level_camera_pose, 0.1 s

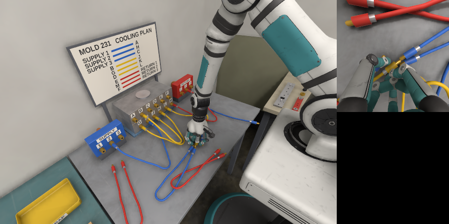R 90 659 536, -7 99 -13, -91 -1 41, 29, tips 0 -22 146, -15 4 119, 13 19 146, -13 19 147, 21 7 91. Base. Camera 678, -6 63 77, 100 9 0
R522665384493599487409499541029t500500500i500500500m500500500r500500500l500500500 B500500500

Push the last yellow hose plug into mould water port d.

R523665385494599487409499541029t500499500i499501498l500499503
